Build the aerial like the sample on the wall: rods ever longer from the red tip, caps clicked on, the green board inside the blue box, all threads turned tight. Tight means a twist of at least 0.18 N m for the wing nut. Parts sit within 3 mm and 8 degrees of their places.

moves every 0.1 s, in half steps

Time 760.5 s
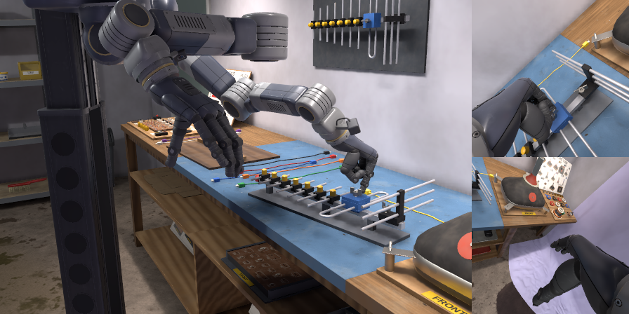C515 R484548428500600500590500457096t515488623i521606624m504606625r487607622l472604602e512501486 L569589512500600500407500463000t521456580i517449626m506456575r490460566l477461559e502541569

Li501504499
L496496499
L489496496i501504499
L483498493i501506498
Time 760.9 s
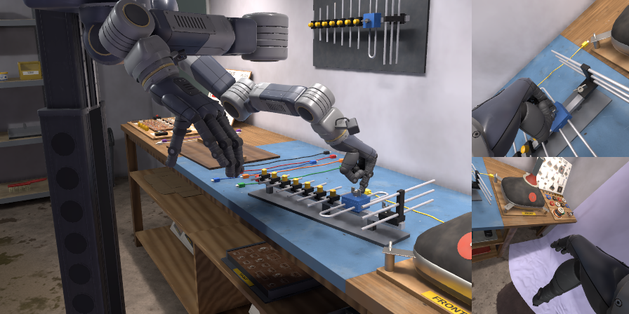C515 R484548427500600500590500457096t515488623i521606624m504606625r487607622l472604602e512501486 L568589511500600500407500463000t521456580i517449626m506456575r490460566l477461559e501541569

L479498495i501507498
L478498502
L479498507i501508497
L480496513i501509497
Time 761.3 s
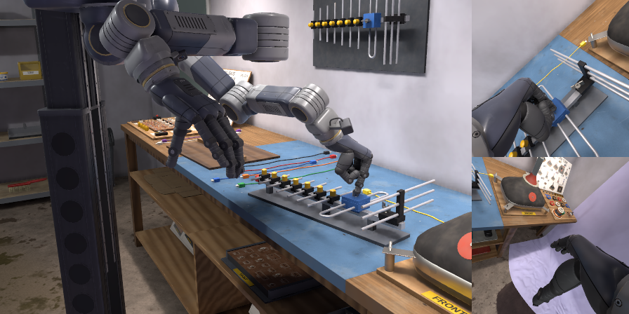C515 R484548427500600501590501457096t515488623i521606624m504606625r487607622l472604602e512501486 L565589511500600500407500464000t521456580i518453624m506456575r490460566l477461559e500544570

L482486515e506500511
L494476513i500504498
L508482525i500504498
L513498532i500501499
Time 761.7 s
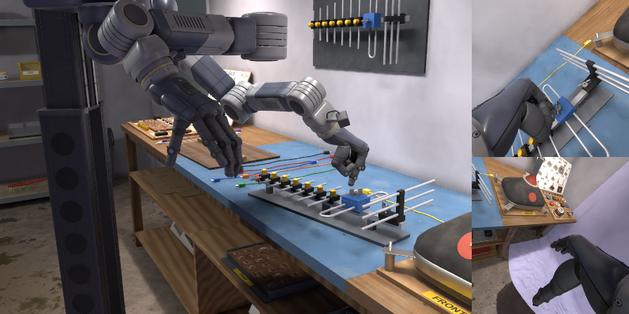C515 R484548428500600500590500457096t515488623i521606624m504606625r487607622l472604602e512501486 L565586515500600500407500463000t521457581i518457623m506456575r490460566l477461559e501544574

L510514525i500498501
L504520510
L506514501
L512504498i499498501
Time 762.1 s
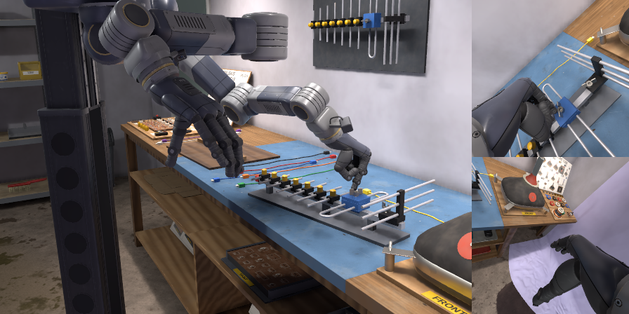C515 R484548427500600500591500457096t515488623i521606624m504606625r487607622l472604602e512501486 L567589517500600500407500463000t521456580i518455624m506456575r490460566l477461559e501545575

L515498495i499498501
L513498492
L506498487i500498501
L501496482
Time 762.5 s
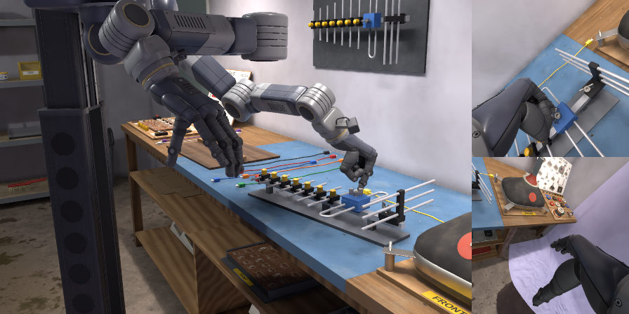C515 R484548428500600500591500457096t515488623i521606624m504606625r487607622l472604602e512501486 L570589515500600500407500463000t521456580i517452625m506456575r490460566l477461559e502542572

L497496480i500499500
L491498481
L485498484
L482498489
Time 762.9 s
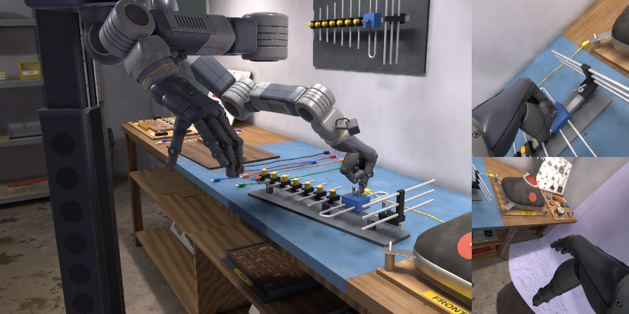C515 R484548427500600500591501457096t515488623i521606624m504606625r487607622l472604602e512501486 L568589512500600500407500463000t521456580i517451625m506456575r490460566l477461559e502541569

L477498496
L476498500
L477498508
L482496511
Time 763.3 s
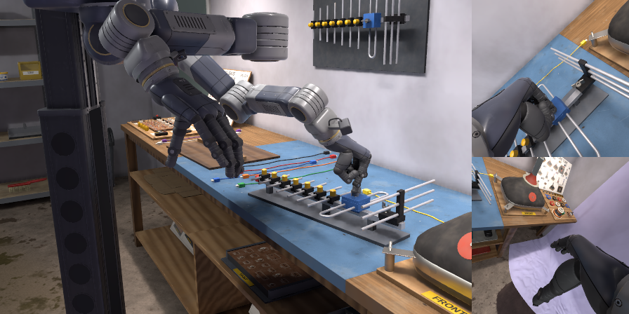C515 R484548427500600500590501457096t515488623i521606624m504606625r487607622l472604602e512501486 L565589511500600500407500463000t521456580i518453624m506456575r490460566l477461559e501543571

L488486512
L496478513i499499500
L508484525i499499500
L514496534i500499500
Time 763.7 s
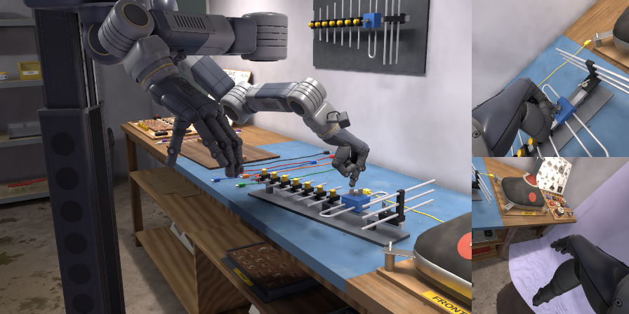C515 R484548427500600500590500457096t515488623i521606624m504606625r487607622l472604602e512501486 L565586515500600500407500463000t521457580i518455623m506456575r490460566l477461559e501544573

L508512525i500498501
L503520508i500498501
L506514501
L512504498i499498501
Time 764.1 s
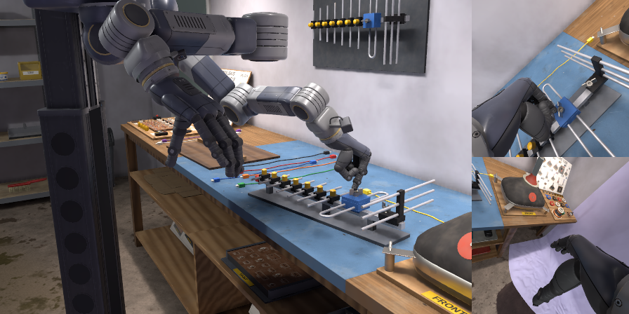C515 R484548427500600500590500457096t515488623i521606624m504606625r487607622l472604602e512501486 L567589517500600500407500463000t521456580i518453624m506456575r490460566l477461559e501546575

L513498494
L511498492
L508498487
L503498483
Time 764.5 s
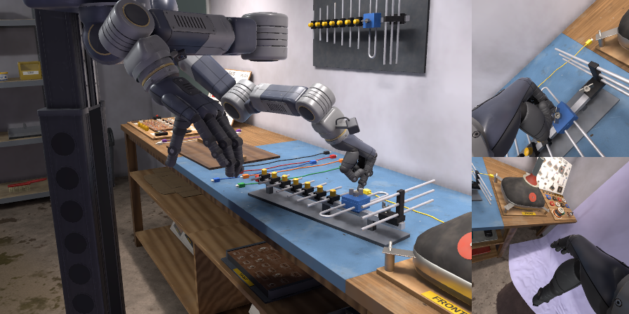C515 R484548428500600500591500457096t515488623i521606624m504606625r487607622l472604602e512501486 L570589515500600500407500463000t521456580i517453624m506456575r490460566l477461559e502543572

L497496480
L491498481
L485498484
L482498489
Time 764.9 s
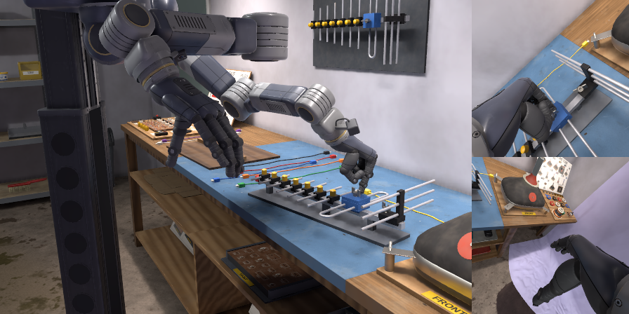C515 R484548427500600500591501457096t515488623i521606624m504606625r487607622l472604602e512501486 L568589511500600500407500463000t521456580i517450625m506456575r490460566l477461559e501541569

L479498495
L476498502i500503499
L477498508i501504499
L478496514
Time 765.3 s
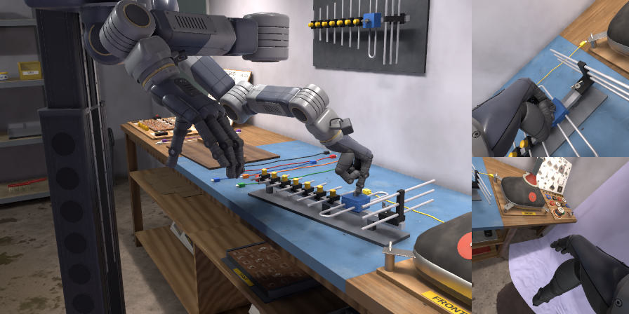C515 R485548427500600501590501457096t515488623i521606624m504606625r487607622l472604602e512501486 L566589511501600499407501464000t521456580i517445627m506456575r490460566l477461559e500543570

L482486515
L486478514i500511497
L490480512i500509497
L495492505i501509497
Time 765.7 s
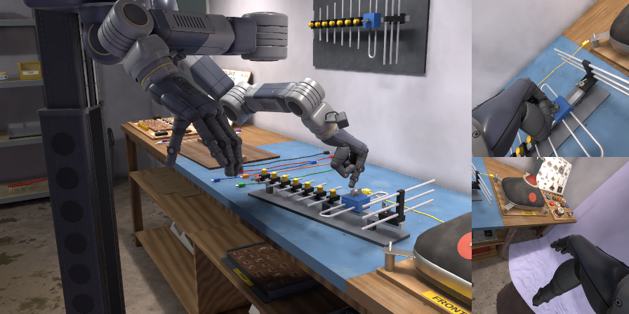C515 R484548428500600500590500457096t515488623i521606624m504606625r487607622l472604602e512501486 L563586513500600500407500463000t521456580i518454624m506456575r490460566l477461559e500544572

Li500501500
Li500498501
hold
hold
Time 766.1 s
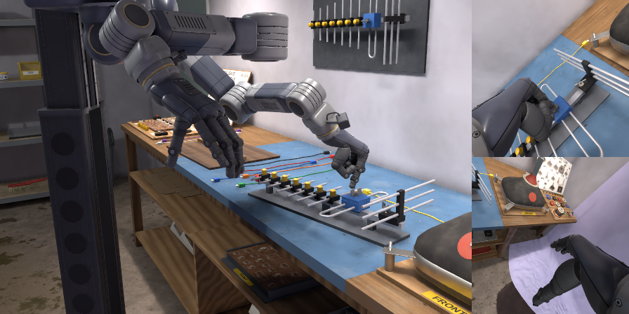C515 R484548427500600501591501457096t515488623i521606624m504606625r487607622l472604602e512501486 L564586512500600500407500463000t521456580i518453624m506456575r490460566l477461559e500544571

L503498516
L511500533e508504525
L511508533
L505518517
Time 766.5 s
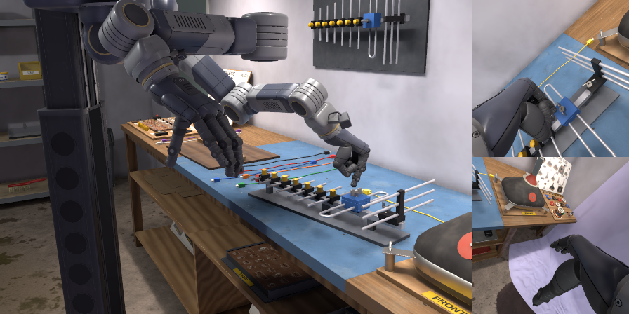C515 R484548428500600500590500457096t515488623i521606624m504606625r487607622l472604602e512501486 L566587517500600500407500463000t521456580i518452625m506456575r490460566l477461559e501545575

L505518503
L510508498
L514498496
L513498494
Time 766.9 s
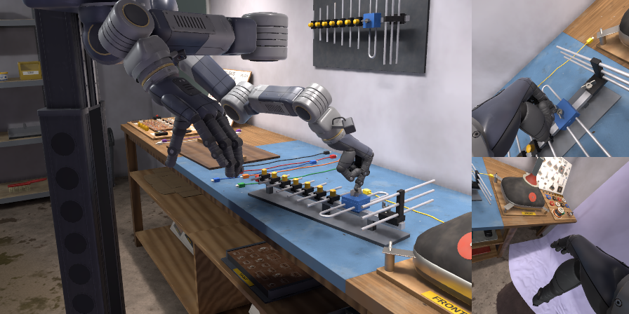C515 R484548427500600500590500457096t515488623i521606624m504606625r487607622l472604602e512501486 L568589517500600500407500463000t521456580i518454624m506456575r490460566l477461559e502544574

L510496488i499499500
L507496483
L501496480i499498501
L493498481
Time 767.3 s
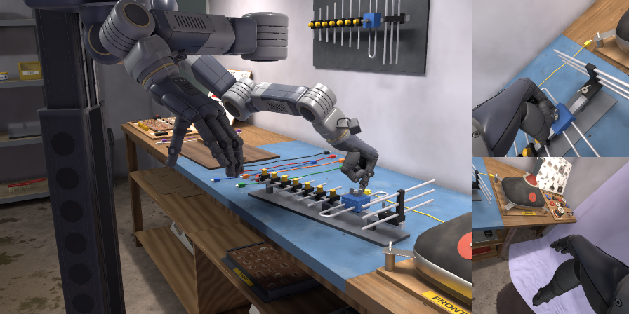C515 R484548428500600500591500457096t515488623i521606624m504606625r487607622l472604602e512501486 L570589513500600500407500463000t521456580i517451625m506456575r490460566l477461559e502541571

L487498482
L484498486
L481498493i500501500
L477498498i501505499
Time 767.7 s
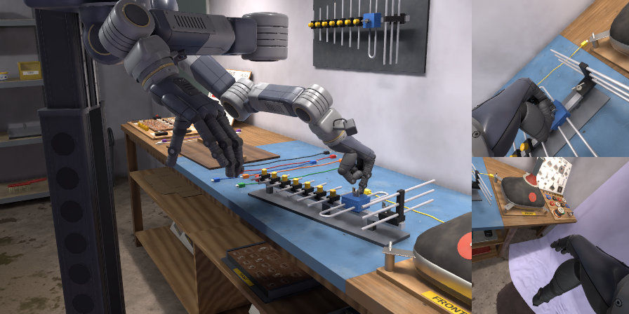C515 R484548427500600500590501457096t515488623i521606624m504606625r487607622l472604602e512501486 L567589511500600500407500463000t521456580i516445627m506456575r490460566l477461559e501542569

L476498504i501507498
L477500510i501509497
L482492513i501511497
L484482515i501514496
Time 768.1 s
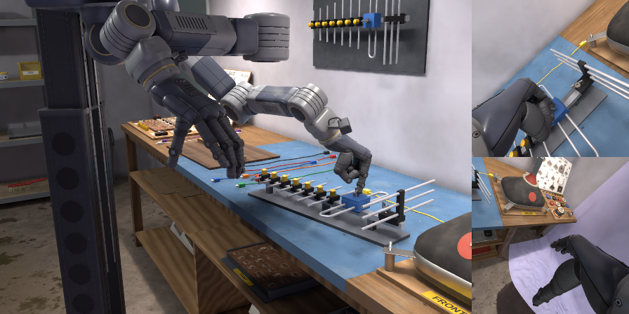C515 R485549427499600501590501457096t515488623i521606624m504606625r487607622l472604602e512501486 L565588511501600499407500464000t521456580i516442627m506456575r490460566l477461559e501544571

L492478526i502517495
L502486538i502515495
L509504533i500502499
L508520515i499497501
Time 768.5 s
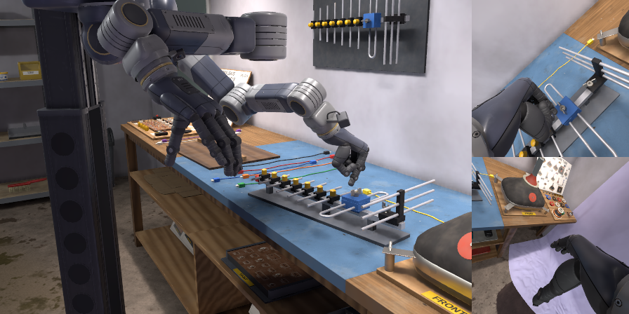C515 R484548428500600500590500457096t515488623i521606624m504606625r487607622l472604602e512501486 L566587517500600500407500463000t521456580i518457623m506456575r490460566l477461559e501545575

L507520503i499495502
L510510498
L514500496
L511496494
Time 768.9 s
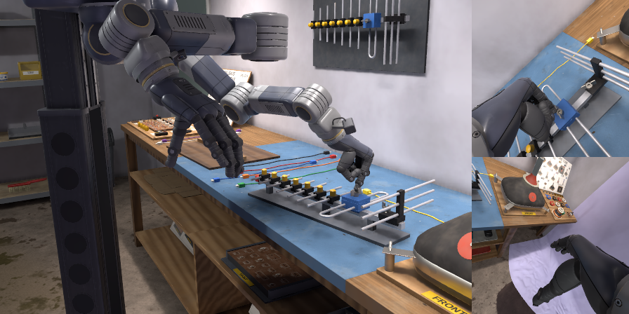C515 R484548427500600500591500457096t515488623i521606624m504606625r487607622l472604602e512501486 L568589517500600500407500463000t521456580i517454624m506456575r490460566l477461559e501545574

L510496488i500498501
L507496483
L501496480
L495498481
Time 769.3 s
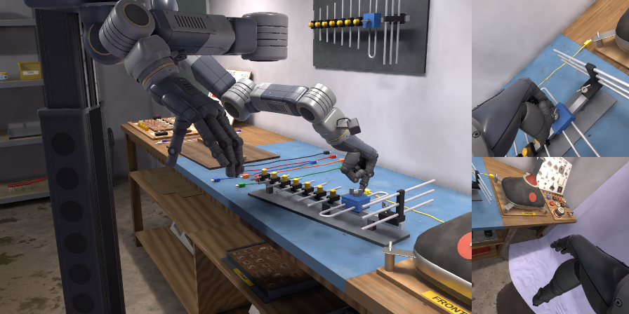C515 R484548428500600500591500457096t515488623i521606624m504606625r487607622l472604602e512501486 L570589513500600500407500463000t521456580i517451625m506456575r490460566l477461559e502542571

L487498484
L484496486
L480498491i500502499
L477498498i500503499
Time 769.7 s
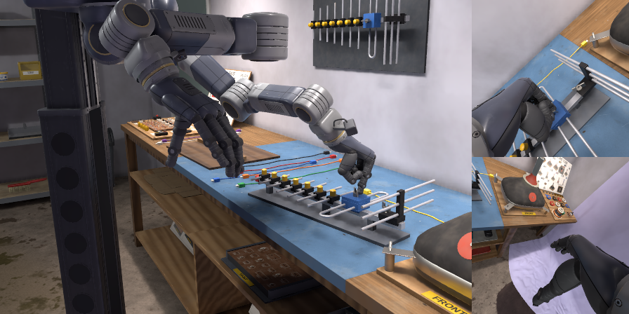C515 R484548427500600500591501457096t515488623i521606624m504606625r487607622l472604602e512501486 L567589511500600500407500463000t521456580i517449625m506456575r490460566l477461559e501542569

L476498504i500504499
L478498512i500505498
L480492515i500507498
L484482515i501512496
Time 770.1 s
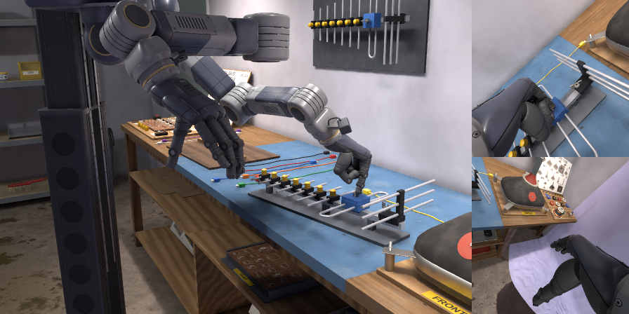C515 R485549427499600501590501457096t515488623i521606624m504606625r487607622l472604602e512501486 L565588511501600499407500464000t521456580i516444627m506456575r490460566l477461559e500544571

L492478528i501515496
L504486538i502511496e512500524
L511506533i500503499e507502521
L509520517e501504508
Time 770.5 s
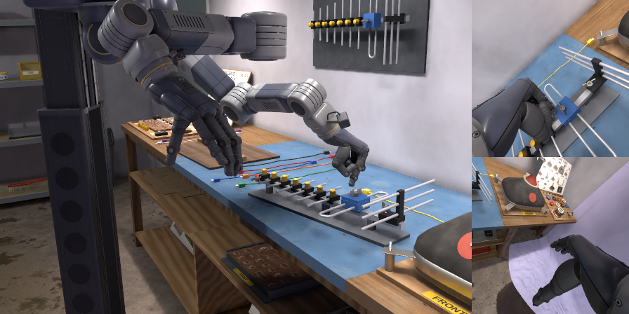C515 R484548428500600500591500457096t515488623i521606624m504606625r487607622l472604602e512501487 L566587517500600500407500463000t521457580i518456623m506456575r490460566l477461559e501545576

L507520503i499496502
L510508498i500498501
L514498496i500498501
L511498494i500498501
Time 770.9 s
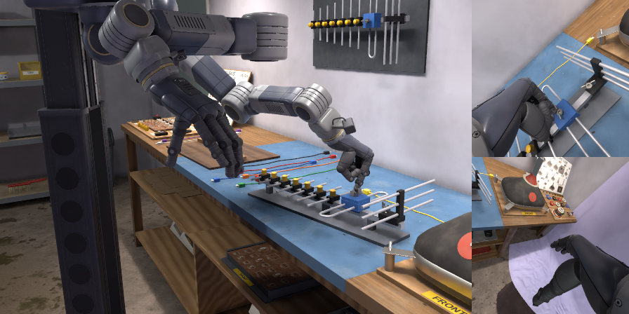C515 R484548427500600500590500457096t515488623i521606624m504606625r487607622l472604602e512501486 L568589517500600500407500463000t521456580i518455624m506456575r490460566l477461559e502544575

L509496492
Li499497501
hold
hold
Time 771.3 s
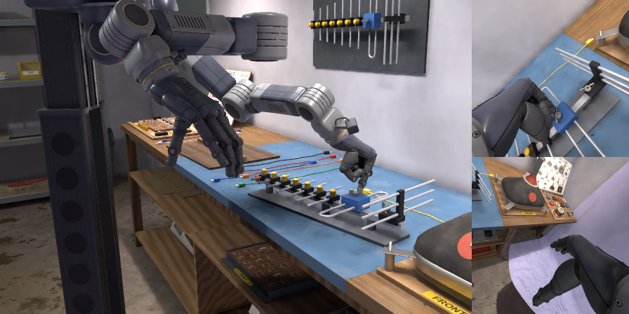C515 R484548427500600500591500457096t515488623i521606624m504606625r487607622l472604602e512501486 L569589516500600500407500463000t521456580i517451625m506456575r490460566l477461559e502543573

L498498500
L498498498
L501498492
L499498484
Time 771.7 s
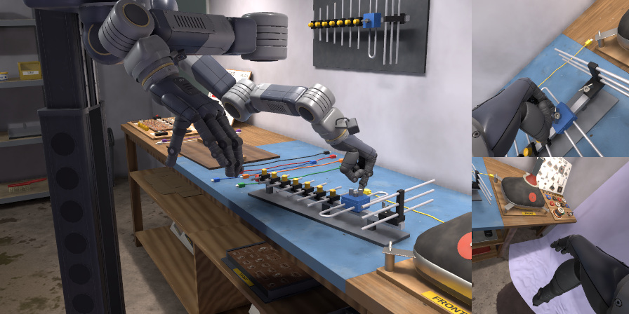C515 R484548428500600500590500457096t515488623i521606624m504606625r487607622l472604602e512501486 L570589515500600500407500463000t521456580i517451625m506456575r490460566l477461559e502542572

L497498482
L491498481
L486498486i500502499
L480498491i500504499
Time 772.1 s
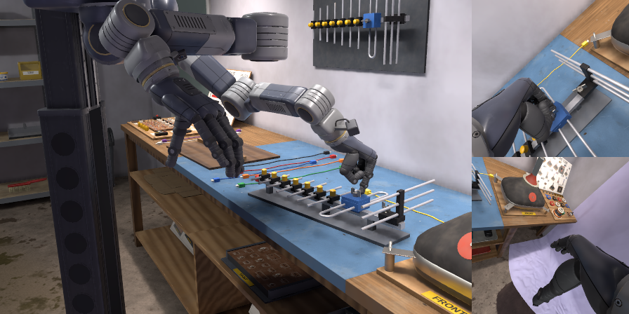C515 R484548427500600500591501457096t515488623i521606624m504606625r487607622l472604602e512501486 L568589511500600500407500463000t521456580i516448626m506456575r490460566l477461559e502541569

L477498496i500504499
L476498502i501508498
L479500509
L480496513
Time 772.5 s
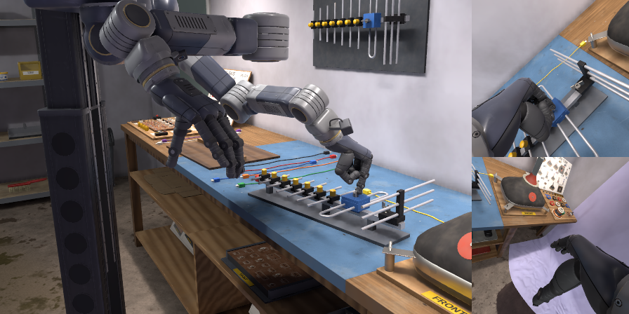C515 R485548427500600501590501457096t515488623i521606624m504606625r487607622l472604602e512501486 L566589511501600499407501464000t521456580i516443627m506456575r490460566l477461559e501543571

L482486513i502513496
L487478520i502516495
L499482533i502516495
L508498537i501510496
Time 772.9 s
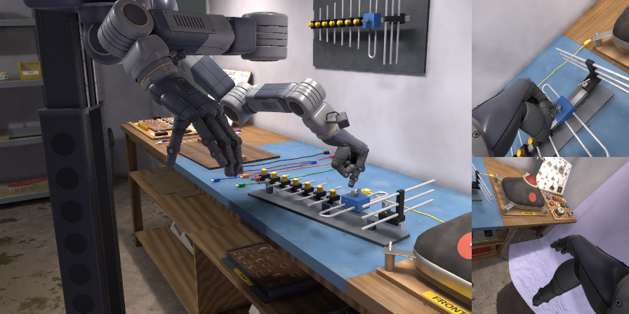C515 R484548428500600500590500457096t515488623i521606624m504606625r487607622l472604602e512501486 L565586516500600500407500463000t521456580i518457623m506456575r490460566l477461559e501545574

L510514525i499498501
L507522507
L508514501i499494502
L510502498
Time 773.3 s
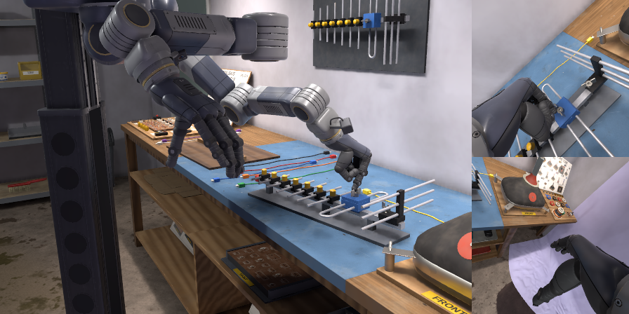C515 R484548427500600501591501458096t515488623i521606624m504606625r487607622l472604602e512501486 L567589517500600500407500463000t521456580i517454624m506456575r490460566l477461559e501545575

L512498496
L511498492
L510496486i499497501
L507496483i499496502
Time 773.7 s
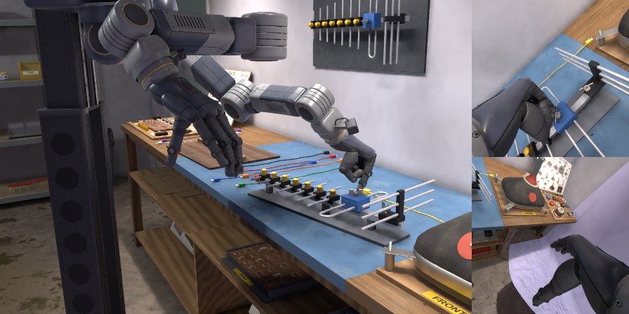C515 R484548428500600500590500457096t515488623i521606624m504606625r487607622l472604602e512501486 L569589515500600500407500463000t521456580i517451624m506456575r490460566l477461559e502543572

L501498482i499497501
L493498483i500498501
L488498486
L486498490i500502499
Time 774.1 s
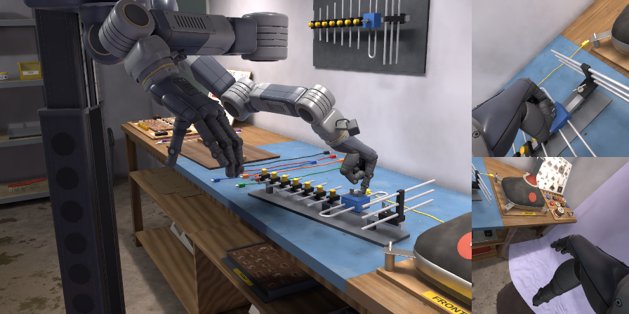C515 R484548427500600500591500457096t515488623i521606624m504606625r487607622l472604602e512501486 L568589512500600500407500463000t521456580i516445626m506456575r490460566l477461559e502541569

L483498493i501505499
L481494497
L488484500i501508498
L489478506
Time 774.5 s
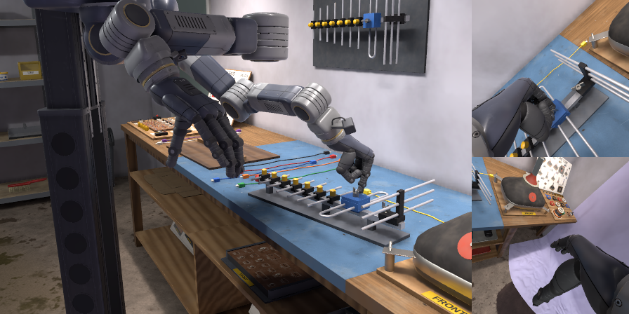C515 R484548427500600500591501457096t515488623i521606624m504606625r487607622l472604602e512501486 L567588511500600500407500463000t521456580i516445627m506456575r490460566l477461559e501542569

L479482520i501510497
L473498531i502510497
L485514523i500502499
L496522511i500498501
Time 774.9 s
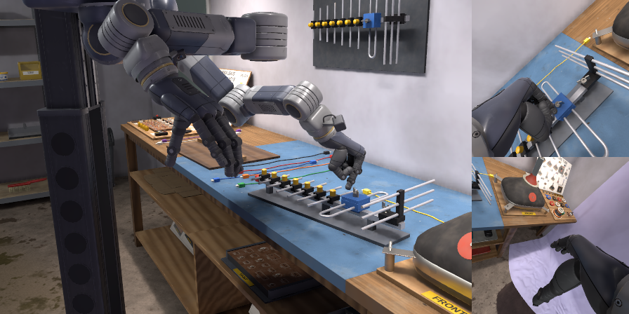C515 R484548428500600500590500457096t515488623i521606624m504606625r487607622l472604602e512501486 L563588515500600500407500463000t521456580i518455623m506456575r490460566l477461559e500546574

L502514510
L504502512
L506498513
L508498513
